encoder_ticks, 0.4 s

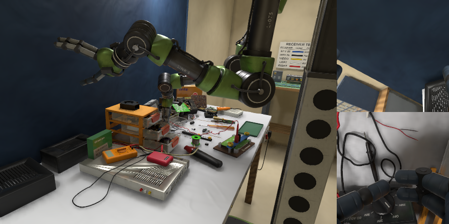R joints -22 16 64 -36 -86 -78, 533 -96 66, -2 7 -100, -25 97 7, 6, tips 0 -12 129, 12 11 130, -12 11 130. L joints 35 -6 124 32 -75 7, 561 444 408, 93 35 -9, 12 -54 -83, 126, tips 0 75 145, 12 -74 147, -12 -74 147. Torso joints 747. Base. Camera -6 884 475, 45 -84 -30, -87 -48 3
1797,2233,2775,1642,1064,1161,6,0,-12,129,12,11,130,-12,11,130,2444,1979,3456,2416,1196,2123,126,0,75,145,12,-74,147,-12,-74,147,747,0,0,2048

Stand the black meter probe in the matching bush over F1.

1797,2294,2596,1635,1152,1240,6,0,-12,130,12,10,130,-12,11,130,2444,1979,3455,2416,1196,2123,126,0,75,145,12,-74,147,-12,-74,147,747,0,0,2048
